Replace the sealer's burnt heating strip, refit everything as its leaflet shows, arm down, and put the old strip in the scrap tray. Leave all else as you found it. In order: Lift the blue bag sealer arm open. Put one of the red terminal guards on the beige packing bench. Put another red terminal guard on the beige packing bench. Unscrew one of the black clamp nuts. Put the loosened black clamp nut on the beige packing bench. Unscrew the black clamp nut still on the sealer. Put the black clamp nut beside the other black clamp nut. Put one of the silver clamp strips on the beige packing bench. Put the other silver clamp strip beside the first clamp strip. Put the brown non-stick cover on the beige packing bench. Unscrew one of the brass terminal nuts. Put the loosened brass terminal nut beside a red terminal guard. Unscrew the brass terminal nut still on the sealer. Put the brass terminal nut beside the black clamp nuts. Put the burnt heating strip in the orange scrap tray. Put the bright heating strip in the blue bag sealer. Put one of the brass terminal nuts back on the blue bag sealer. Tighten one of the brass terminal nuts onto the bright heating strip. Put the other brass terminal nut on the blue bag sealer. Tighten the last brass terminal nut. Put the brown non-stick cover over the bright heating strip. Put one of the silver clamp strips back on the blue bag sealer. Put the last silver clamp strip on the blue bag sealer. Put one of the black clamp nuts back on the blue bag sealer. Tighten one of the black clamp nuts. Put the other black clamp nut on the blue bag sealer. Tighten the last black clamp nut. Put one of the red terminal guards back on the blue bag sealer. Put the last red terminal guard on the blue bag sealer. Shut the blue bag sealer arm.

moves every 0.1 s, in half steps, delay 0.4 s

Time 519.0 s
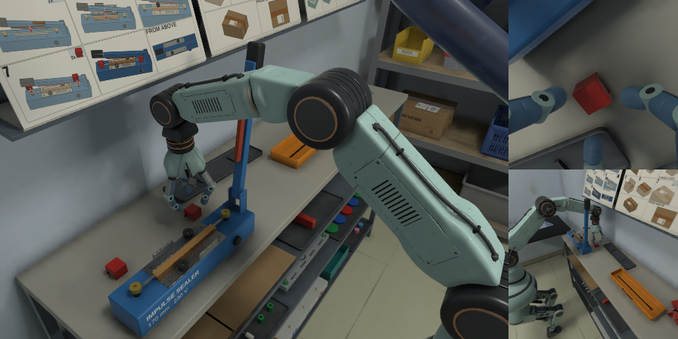C535 R463648432504600505401503513052t500466646i530517646m470517647e530564382

R500516500500502500500
R500532500500504500500
R500534502
R500528502
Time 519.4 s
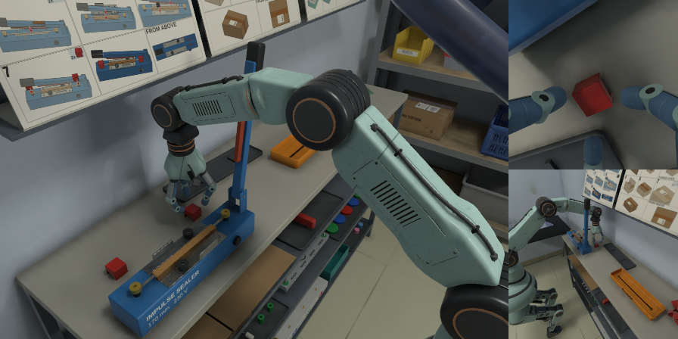C535 R463649432503600505400503509052t500466646i530517646m470517647e530564382

R502516500
hold
R500500500
hold
